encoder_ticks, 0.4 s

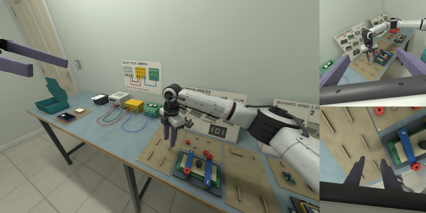R joints 87 22 -81 75 -94 97 120, 540 -113 95, 0 0 -100, -92 -38 0, 43. L joints 93 58 -46 78 -42 91 -37, 463 217 471, 12 -92 -38, -99 -14 3, 128. Torso joints 362. Base. Camera 160 -12 505, 87 -12 -48, -13 -99 0
3038,2297,1123,2902,973,3147,3418,43,3108,2707,1528,2940,1565,3082,1625,128,362,0,0,2048

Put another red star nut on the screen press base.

3032,2354,1110,2880,969,3126,2863,43,3108,2707,1528,2940,1565,3082,1625,128,362,0,0,2048
